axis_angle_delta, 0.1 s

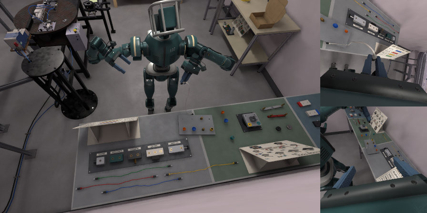R 331 -262 1361, 35 74 -57, 93 -19 32, 110. L 428 95 1317, 45 -43 -78, 5 -86 50, 12. Base. Camera 1032 -113 2099, -48 5 -88, 7 100 3

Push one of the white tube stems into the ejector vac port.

right position: 0.0 0.0 0.0
left position: -0.4 3.2 3.2; rotation: 0.60 -0.60 -0.53 11.7; gripper: 0.0
